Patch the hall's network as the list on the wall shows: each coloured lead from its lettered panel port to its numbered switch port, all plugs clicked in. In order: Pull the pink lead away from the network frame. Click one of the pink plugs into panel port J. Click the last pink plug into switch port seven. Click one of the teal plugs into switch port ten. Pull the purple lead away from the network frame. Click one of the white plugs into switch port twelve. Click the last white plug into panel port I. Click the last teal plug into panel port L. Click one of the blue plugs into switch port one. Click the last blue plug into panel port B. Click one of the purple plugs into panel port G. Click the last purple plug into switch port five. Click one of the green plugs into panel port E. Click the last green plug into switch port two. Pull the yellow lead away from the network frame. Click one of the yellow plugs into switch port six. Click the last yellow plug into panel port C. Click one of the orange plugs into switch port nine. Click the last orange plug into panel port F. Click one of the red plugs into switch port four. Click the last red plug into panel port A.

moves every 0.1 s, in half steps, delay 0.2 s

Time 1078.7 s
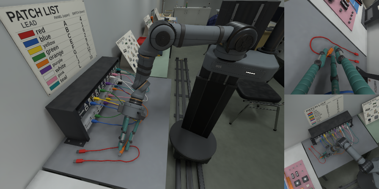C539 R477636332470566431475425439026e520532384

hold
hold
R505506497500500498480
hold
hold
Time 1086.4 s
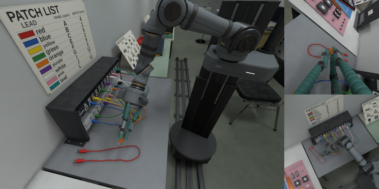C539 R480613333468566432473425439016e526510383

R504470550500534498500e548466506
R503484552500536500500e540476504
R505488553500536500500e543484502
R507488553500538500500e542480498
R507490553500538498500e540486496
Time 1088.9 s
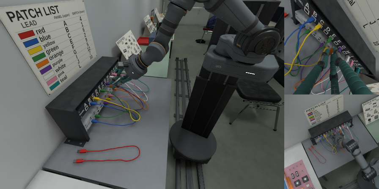C539 R461596397427567516435425514016e544497383

hold
hold
hold
hold
R498500500
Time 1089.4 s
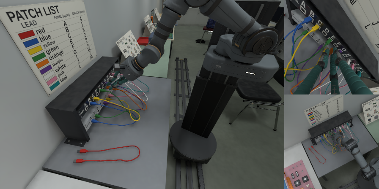C539 R458597398427566516435425513016e543498384

R493498502501502502500
R488500505501502504500
R488500505
R489500503
R491500502
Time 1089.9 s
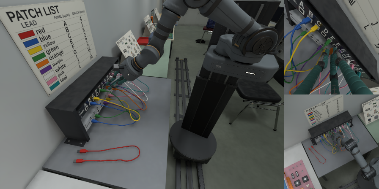C539 R457597398426565517436424513016e543499384

R491500502
hold
hold
hold
hold
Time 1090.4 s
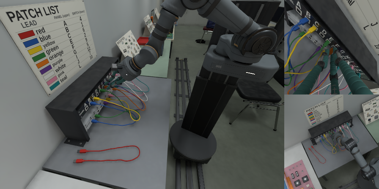C539 R455597399426565517436424514016e542499384

R494500500
R489500501
R485500502
R483500504
R483498504
R481498503
R478498505
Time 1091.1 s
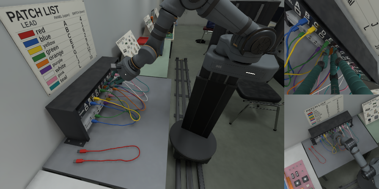C539 R454597399426566517436425514016e541500384

R476498506
R476498506
R480498505
R478498505
R476498506
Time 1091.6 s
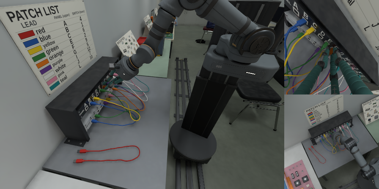C539 R453597399427566516435425514016e540500385

R474498506
R471498507
R471498507
R469498507
R467498508
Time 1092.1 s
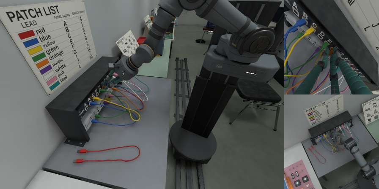C539 R453597399427567516435425514016e539500385

R465498508
R494506500500500500500
hold
hold
hold
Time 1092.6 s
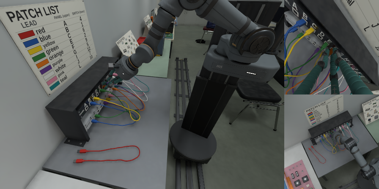C539 R452597399427566517435425514016e540500385

hold
hold
hold
hold
hold
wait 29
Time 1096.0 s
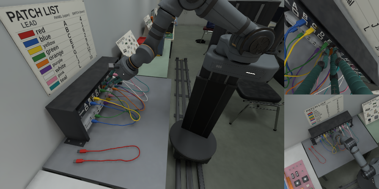C539 R452597399427566517435425514016e540500385

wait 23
R498502500500500500500
hold
hold
hold
R500500500
hold
hold
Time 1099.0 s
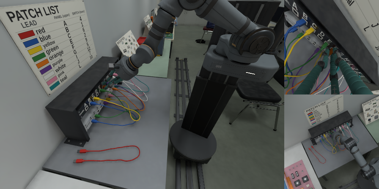C539 R452597399427566517436425514016e540500385

hold
R500500500500500500510
R500500500500500500507
hold
hold
R502500499
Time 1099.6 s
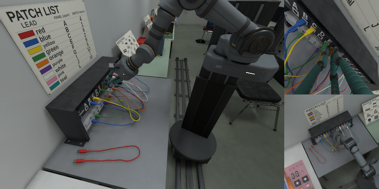C539 R453597399427566517435425514023e540500385

R520496495500500498500
R544490490
R570480485
R588476479
R593476474
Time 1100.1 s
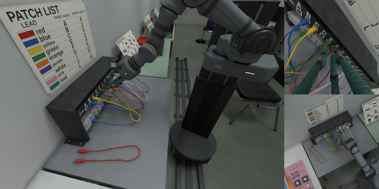C539 R459595398427567517435425514023e546495383

R588484470500500500507
R565498463500498500500
R542512449500496502500
R514524427500494506500
R494530410502492509500
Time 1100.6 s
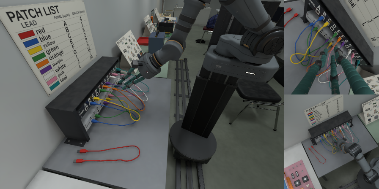C539 R479591391426566515435425513030e558489379

R484534401502490509500
R480532400500490508500
R477532402500490508500
R478532400501488511500
R476532399501488511500
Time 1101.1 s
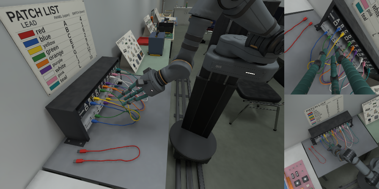C539 R478599367421561510440420508030e557499365

R472532404500488510500
R460536412500488510500
R447540423500490508500
R432542435500492506500
R420544449500492506500
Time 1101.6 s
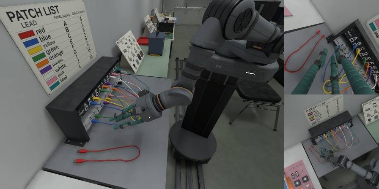C539 R471608341415553502447415502030e555515350

R415548462499492506500
R416550473499492506500
R432554483
R453554490
R474534496
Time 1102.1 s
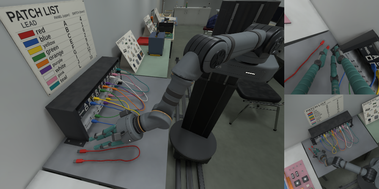C539 R450621328412548498452412498030e544536345

hold
hold
R501500502500498500500
hold
hold
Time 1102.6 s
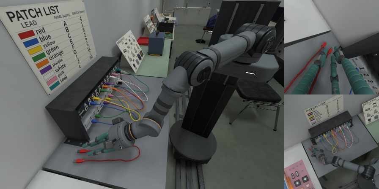C539 R444628326412547496453412498030e540545346

R483506504
R465516510500502502500
R457524514
R463528509
R478528507
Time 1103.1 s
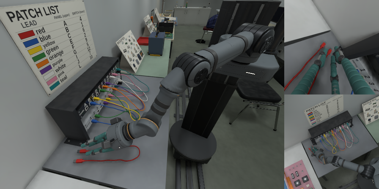C539 R439630328412547497453412498030e537551348

R491528502498500500490
R498520500
R498510500
hold
hold
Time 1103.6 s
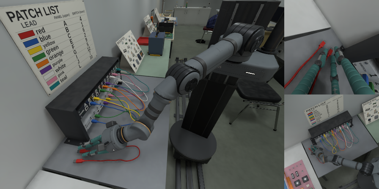C539 R435637329412547497453412499025e535558350

hold
R500502500500500500480
hold
hold
R500500500
hold
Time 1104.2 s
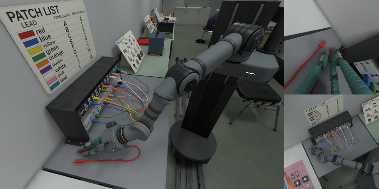C539 R435637329412547497453412499018e535559350

hold
hold
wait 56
R519484497
R541464494
R560444492
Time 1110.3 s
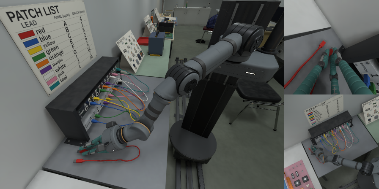C539 R435637329412547497453412499016e535558350

R568434499
R573430506502504500500
R575430515502506500500
R574430519501508502500
R573430522501508502500
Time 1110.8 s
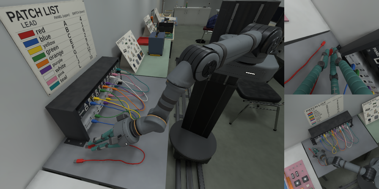C539 R453621328412547497453412499016e547534345

R570432532502510500500
R563436545502510500500
R546444565501512502500e528436521
R527452583501514502500
R507466597500516500500
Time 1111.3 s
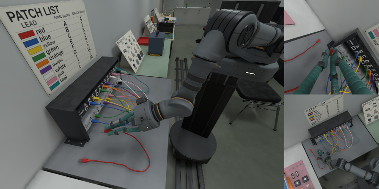C539 R471603337411546502454411501016e559514348

R495476604500518502500
R490480607501516502500
R489484602501514502500
R482498595502512500500
R474516578502508500500
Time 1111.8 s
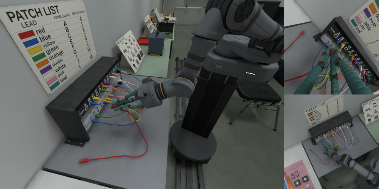C539 R472595364412545514456411507016e557507361

R468538552
R466552529
R469560515
R471560507
R470558505
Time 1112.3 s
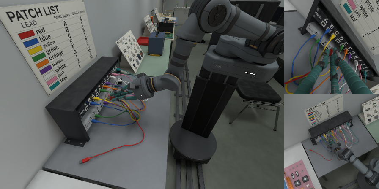C539 R464604379412544520457410509016e548517368

R470554505498500500500
R472548505
R477540502
R485524500
hold
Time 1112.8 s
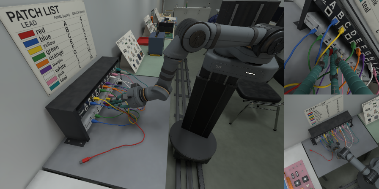C539 R456618381413544520457410509016e540531369

hold
hold
hold
hold
R493500502
R488500505500500498500
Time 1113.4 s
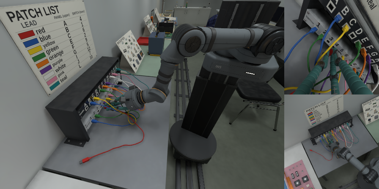C539 R455620381413544519457410509016e540532370

R486500507
R489500503
R491500502
R491500502
hold
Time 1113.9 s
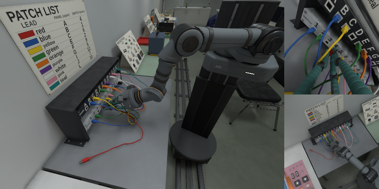C539 R452620382413545519456411509016e538532370

hold
hold
R496500501502502500500
hold
R491500504500500500500
R486500505
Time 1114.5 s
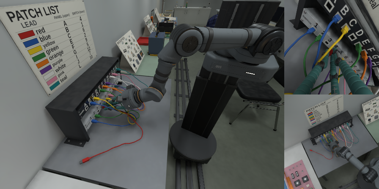C539 R452620382413545520456411509016e538532370

R484500504
R484500504
R482500506
R480498505
R478498507
